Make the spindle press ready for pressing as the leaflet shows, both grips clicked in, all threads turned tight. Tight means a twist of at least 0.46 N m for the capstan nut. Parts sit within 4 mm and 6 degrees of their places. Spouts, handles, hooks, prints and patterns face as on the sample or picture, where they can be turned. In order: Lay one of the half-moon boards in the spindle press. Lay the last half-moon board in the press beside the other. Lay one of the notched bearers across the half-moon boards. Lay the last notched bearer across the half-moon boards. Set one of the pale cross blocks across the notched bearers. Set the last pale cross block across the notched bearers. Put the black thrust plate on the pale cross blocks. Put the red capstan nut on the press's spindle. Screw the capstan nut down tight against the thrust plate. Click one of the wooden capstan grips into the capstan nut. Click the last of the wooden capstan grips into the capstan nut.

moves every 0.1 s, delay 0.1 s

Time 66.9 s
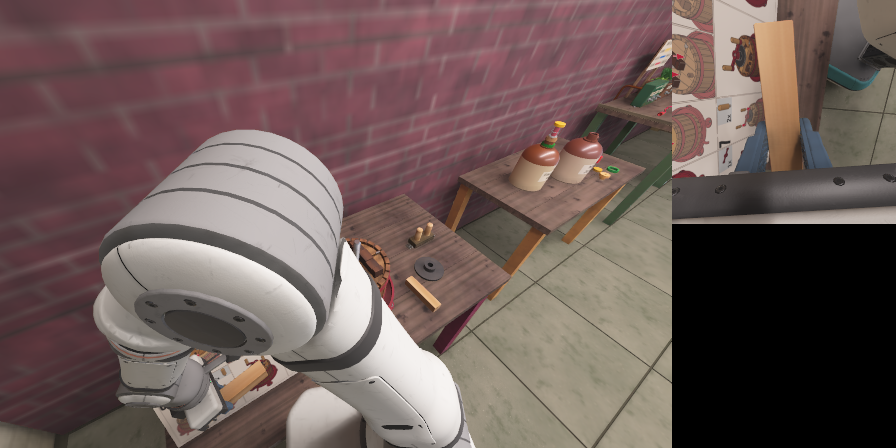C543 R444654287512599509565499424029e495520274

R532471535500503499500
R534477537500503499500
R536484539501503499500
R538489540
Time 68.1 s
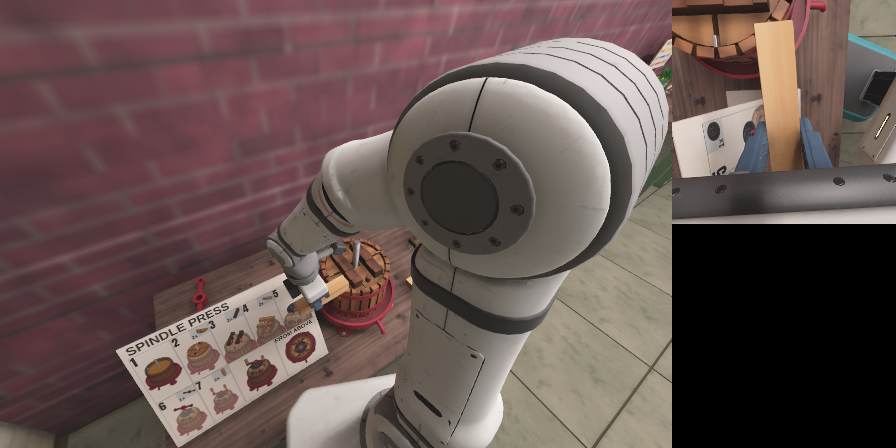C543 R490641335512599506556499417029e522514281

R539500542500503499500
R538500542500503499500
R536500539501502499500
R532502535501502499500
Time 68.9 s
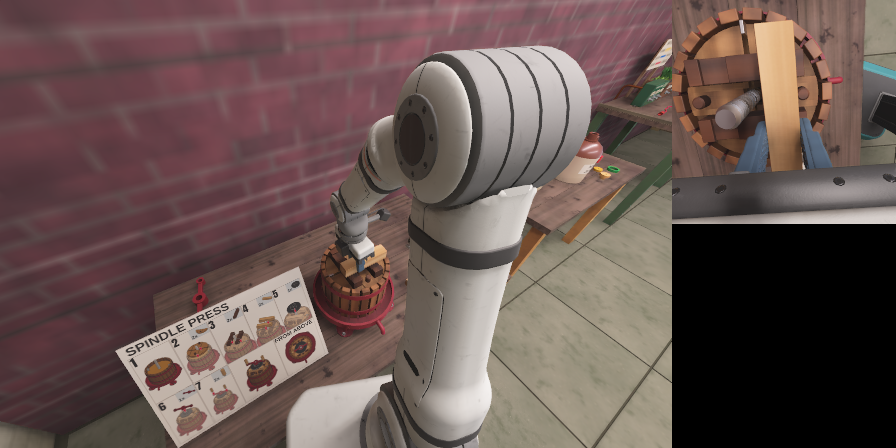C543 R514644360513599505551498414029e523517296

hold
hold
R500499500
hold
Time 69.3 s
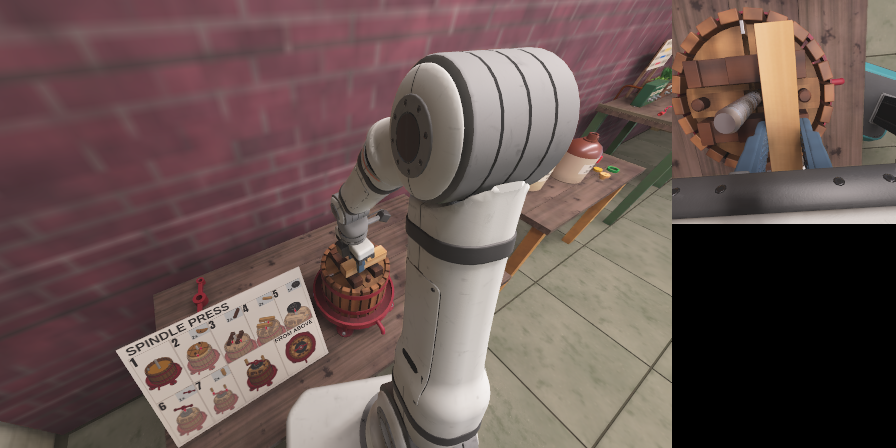C543 R514644360513599506552498414029e523517296

R500500500
R500505501
R499510502
R499511502501500499500
R500509501
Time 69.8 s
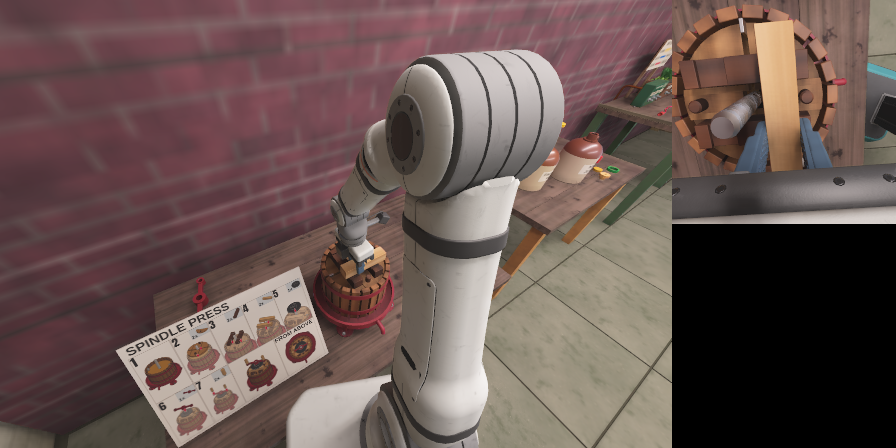C543 R513648361513599506552498414029e522518299

R500507500
R500506500
R500505500
R500504500
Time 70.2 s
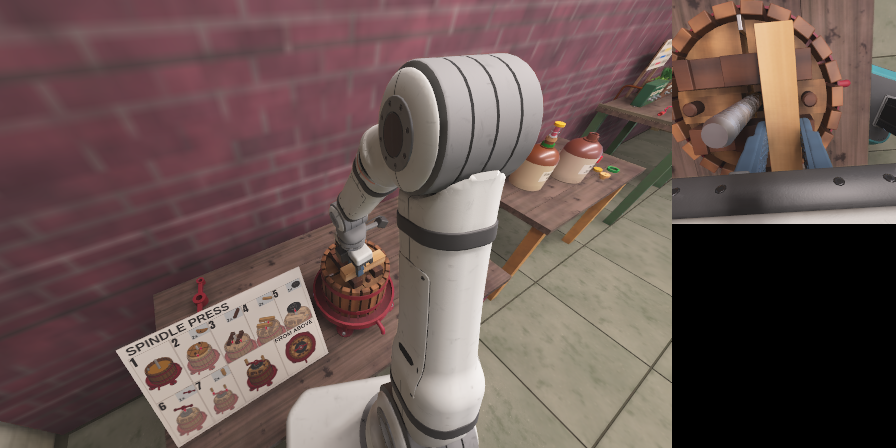C543 R513650361513599506552499414029e521519301

hold
R500502501500500500500
hold
hold
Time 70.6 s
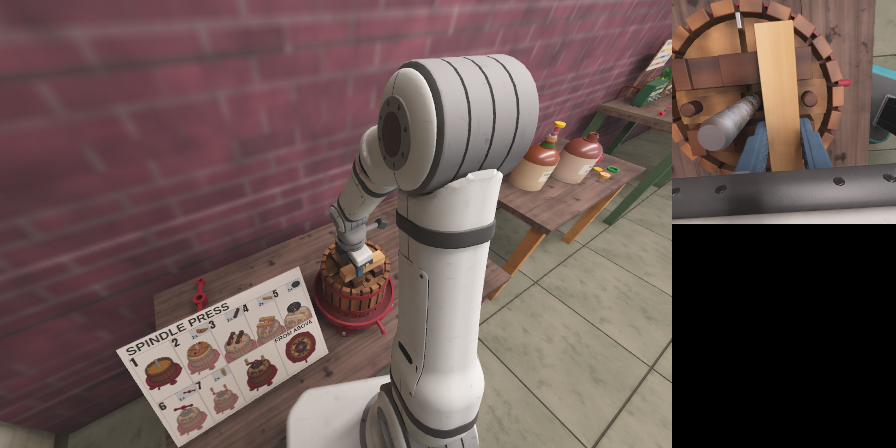C543 R513651361513599506552499414029e521519302

R500502500500500500510
R500502500500500500508
hold
hold
hold
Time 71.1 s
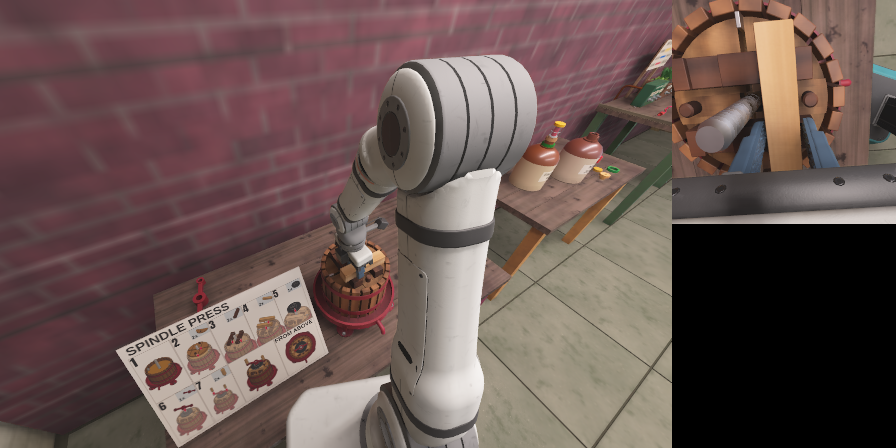C543 R513651361513599506552499414037e521519302

hold
R500493500
R501486500
R502476500500499500500
R505471501501497500500
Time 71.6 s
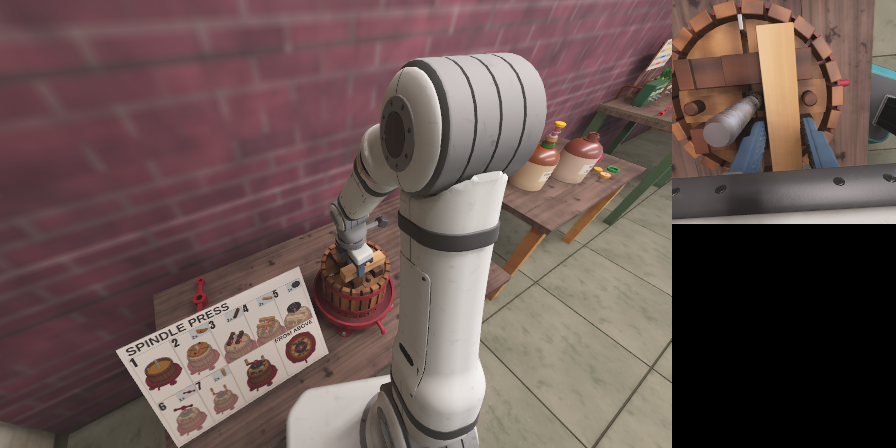C543 R514647361513599506552499415037e523518297

R517478502502492501500
R529490502503487501500
R535498503503485500500
R535500504503485498500
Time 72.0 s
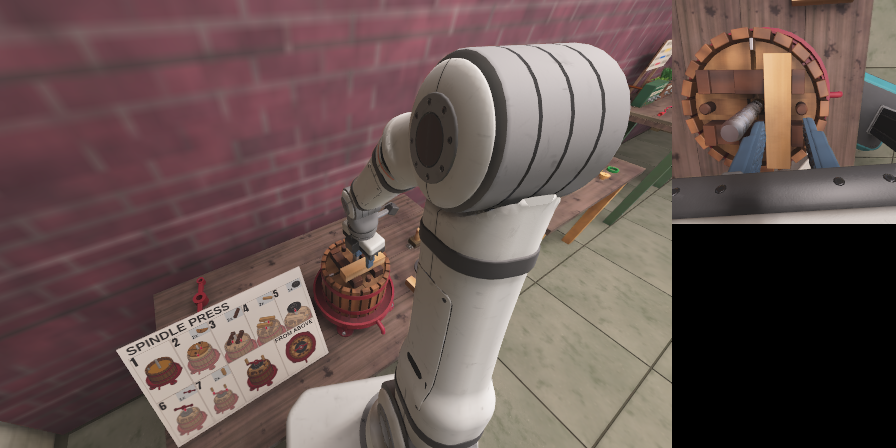C543 R524640362510599512565503424037e527515290

R529500503504488496500
R524500502504491494500
R520499502504493493500
R519499502504493493500
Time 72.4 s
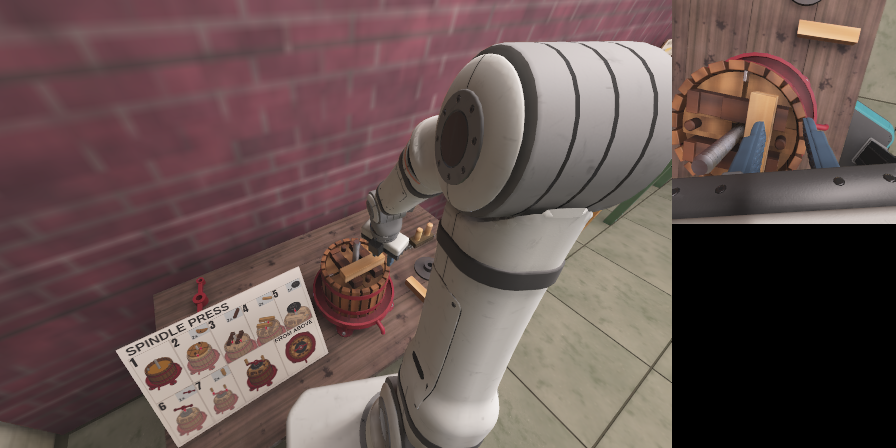C543 R534640363513597518575502434037e530515288

R521499503505493492500
R522499503506493492500
R520499503507493493500
R519499503507492493517
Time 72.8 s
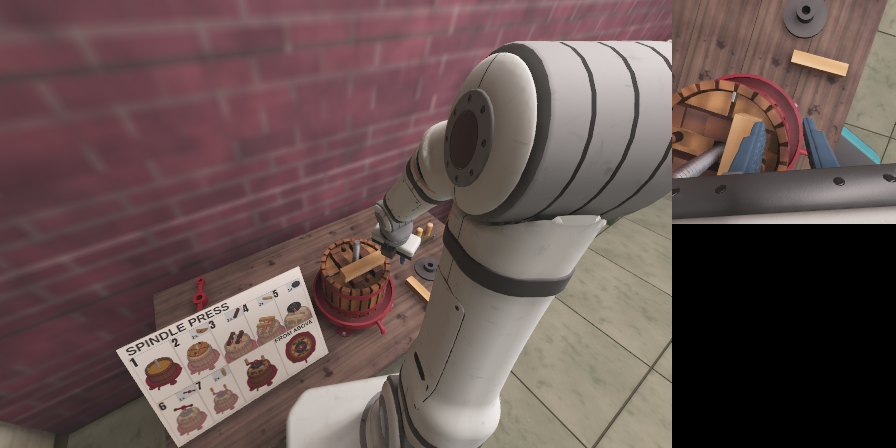C543 R543640365521594527582498443037e531515286

R524500503506490494500
R530501503504487494500
R532506503501485495500
R529511502499485496500
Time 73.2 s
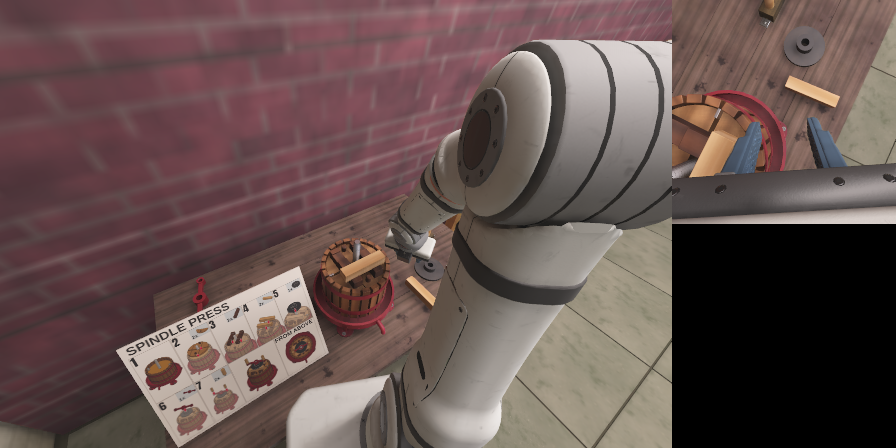C543 R554640366523590538590495457054e533515287

R525517502498485497500
R521522502497485498500
R518528501496484499500
R515532501496484500500
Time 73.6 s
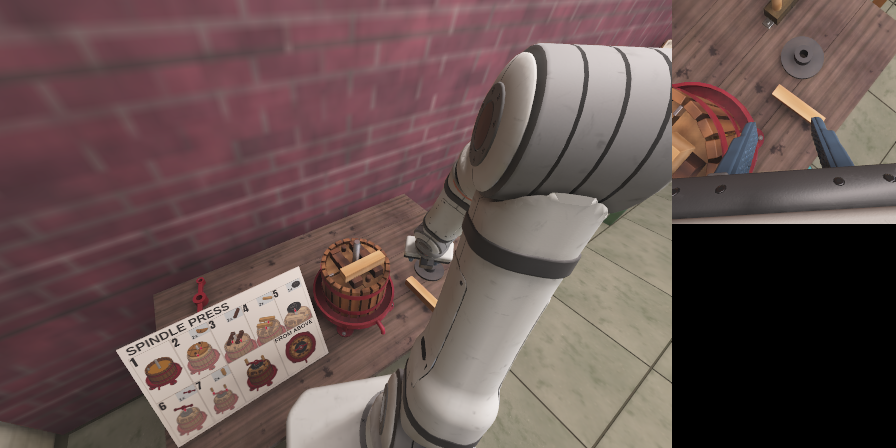C543 R563649367517590539597491479054e540518297

R514533501497484501500
R513533501497483500500
R513534500498483500500
R513533501498484500500
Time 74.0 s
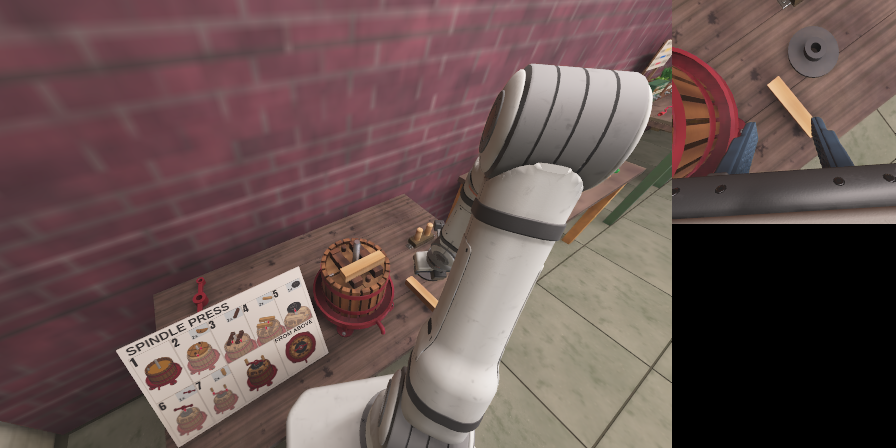C543 R570665367505593537599492508054e551525311

R511526502499486502500
R507519503499488504500
R505516500499489505500
R505518497498489506500
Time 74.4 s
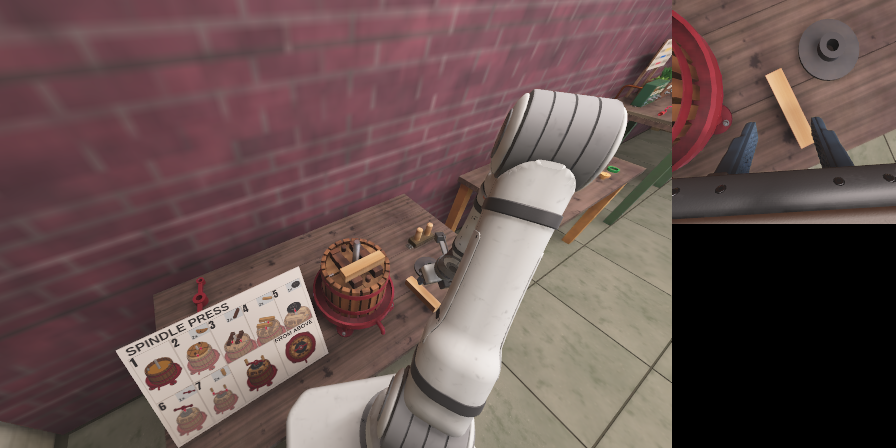C543 R573674368494593536597496525054e561532319

R508525497497487505500
R511531498497484502500
R512531500499484500500
R511527500502487499500
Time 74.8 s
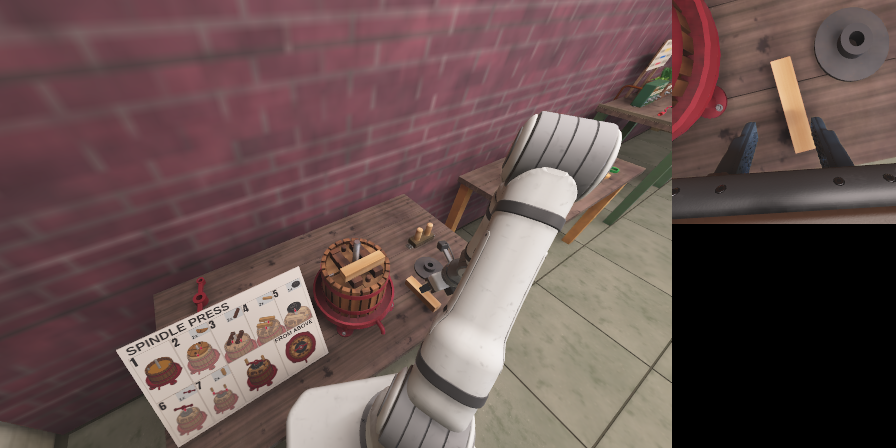C543 R577687367481594530588503547054e571543326

R508520500503491499500
R505512501502494499500
R503505501
hold
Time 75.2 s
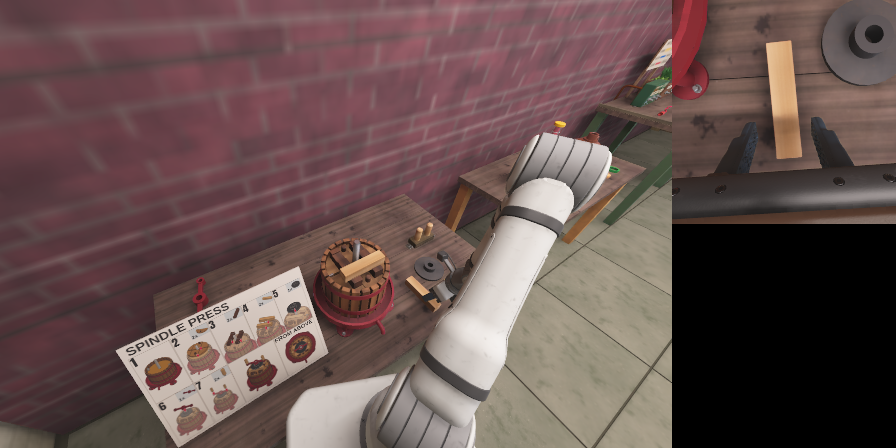C543 R580693367479593530583500555054e576548329

hold
hold
R499505501
R499510501
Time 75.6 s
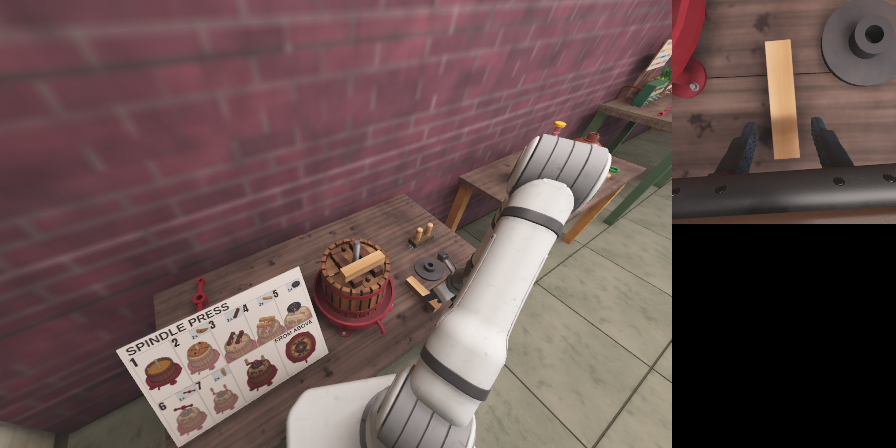C543 R580693367479593530583500555054e577549330

R498516503
R498519504
R498518503
R498513502
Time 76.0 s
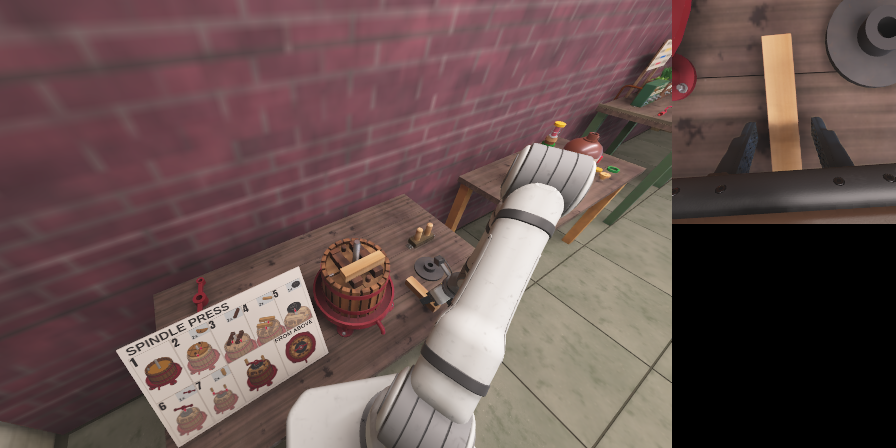C543 R579702368479593530583501555054e579555334

R499506502
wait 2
R500499499500500500460
R500500500500500500460
R500500500500500500460
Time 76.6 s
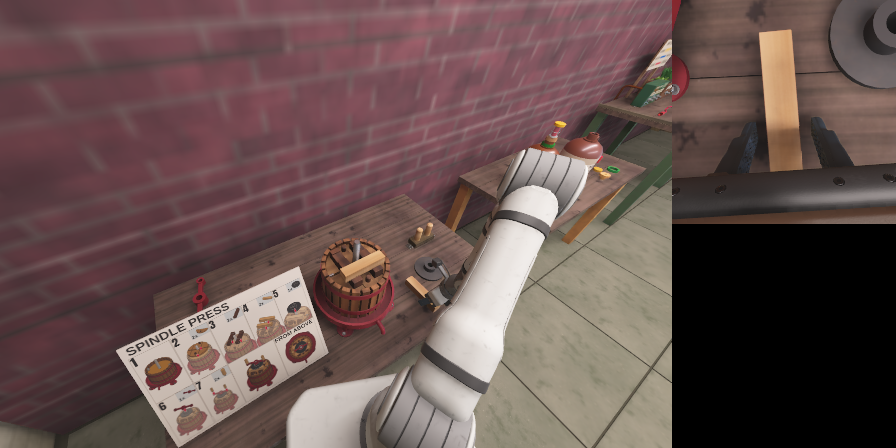C543 R579703369479593530583500555054e579556336

hold
R500499500500500500460
R500500500500500500464
R500500500
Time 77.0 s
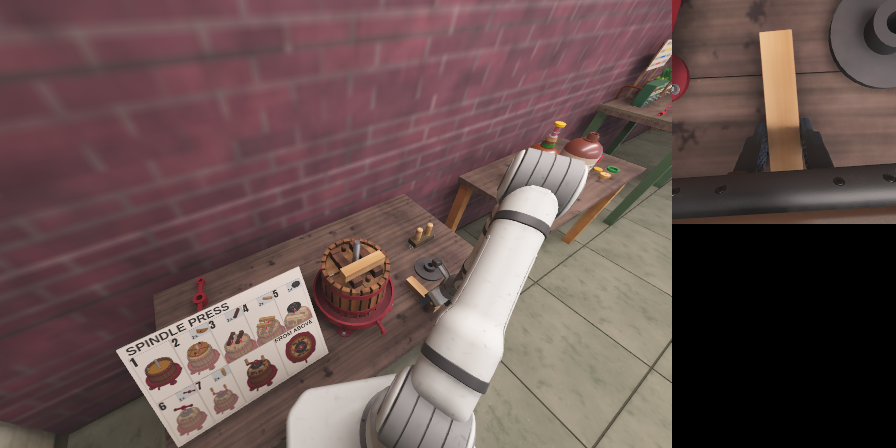C543 R579703369479593530583501555030e579556336

hold
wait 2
R500495499
R500488499
R502477503501501499500
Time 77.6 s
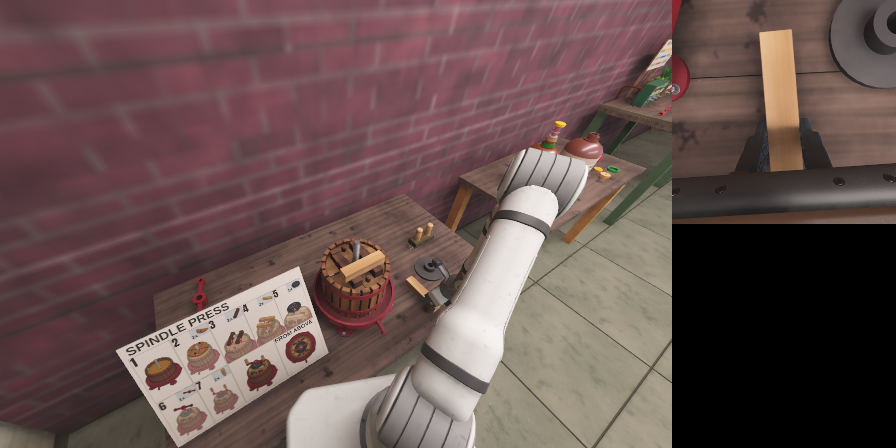C543 R579701369479593530583501555029e578554334

R504468508501504498500
R508462517502508496500
R511459524504512494500
R512456527506515493500
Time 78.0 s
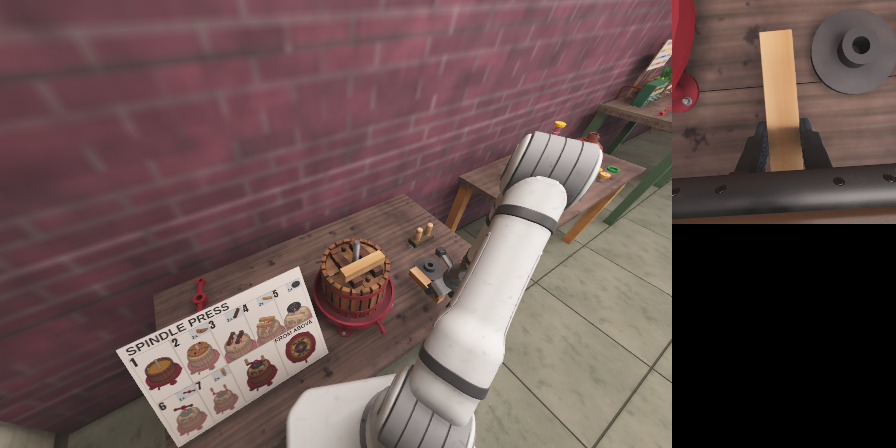C543 R582685375489593535589494546029e570543328

R511454527506516493500
R509452525507516494500
R506451523508516495500
R503451520508516497500
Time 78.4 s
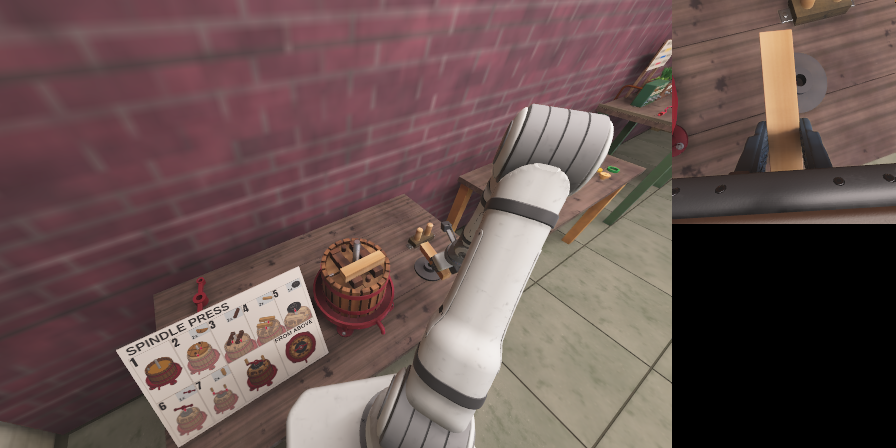C543 R585668385505590544595483525029e559532319

R501450518508516498500
R496452517508516499500
R489456515507517501500
R481462514506517503500
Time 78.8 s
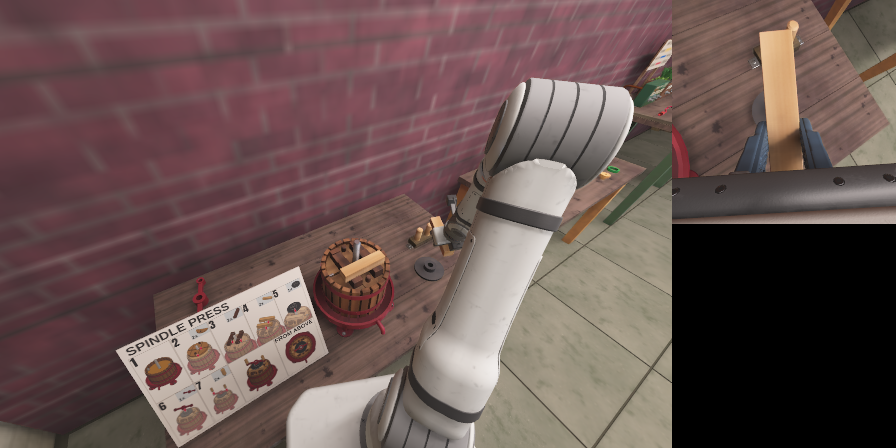C543 R585648392519584551598479499029e548524310

R474468513506517504500
R466477511504516506500
R459486510503516507500
R452494508501515508500
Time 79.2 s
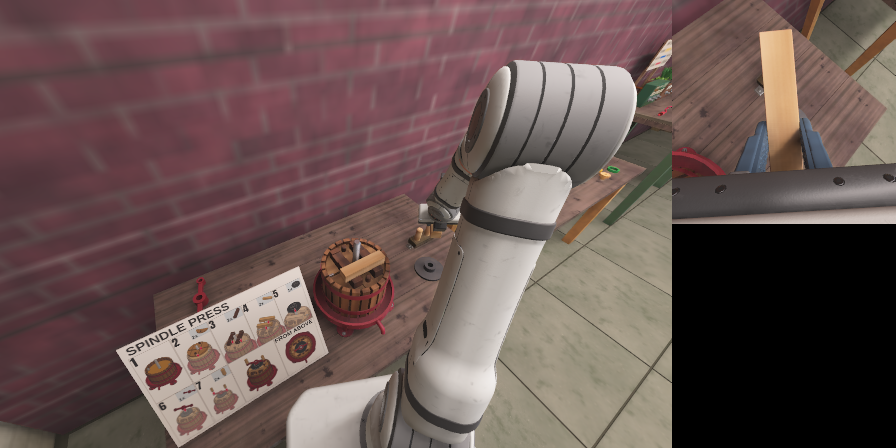C543 R573636398526582551595486473029e539520305

R448500506500515508500
R446504502499514508500
R446505499499513507500
R447505495498513506500
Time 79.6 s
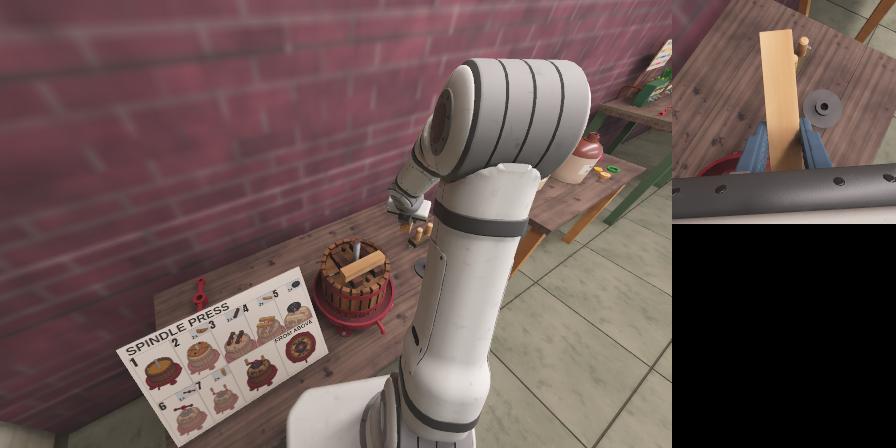C543 R551636399528585544588496453029e531521307

R447505492498513506500
R448505489498513505500
R448504486498513505500
R449503482498513504500
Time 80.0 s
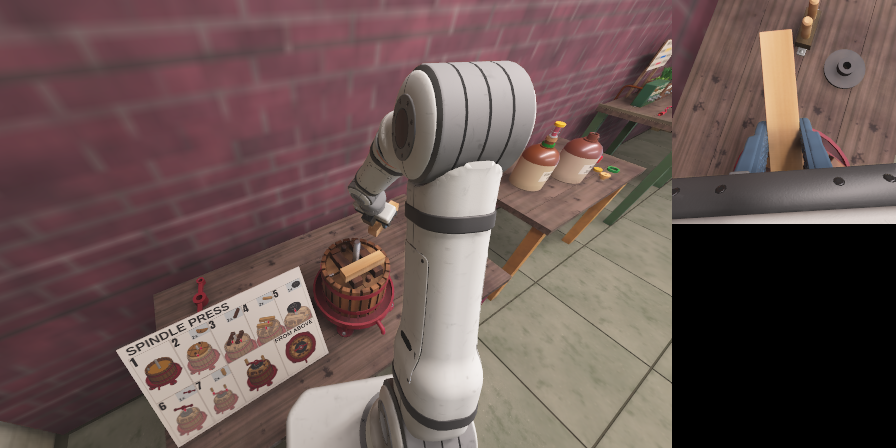C543 R528638395530588536577500436029e522521308

R450503479498513503500
R452503476498513503500
R456503475498512502500
R475503475496512502500
